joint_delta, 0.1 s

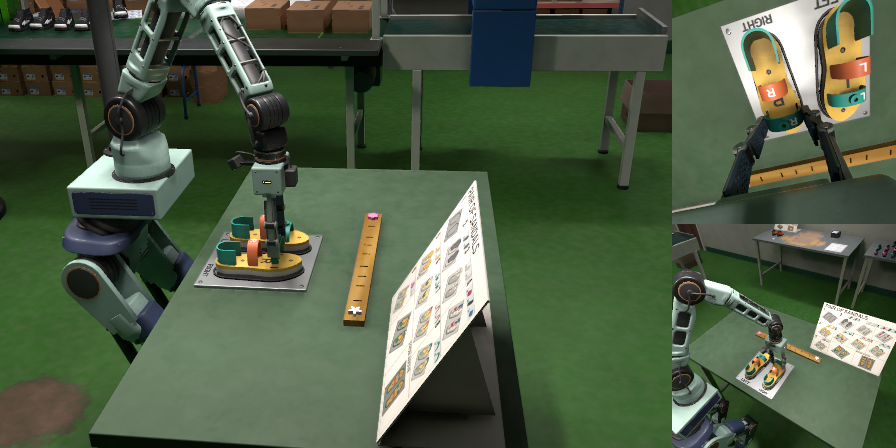R joints 16 25 -20 114 12 43 -43, 400 -234 905, 1 0 -100, 0 100 0, 59. Torso joints 328. Base. Camera 719 -1611 1616, -12 89 -43, 99 13 -3

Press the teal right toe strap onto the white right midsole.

R501501499500498499499490
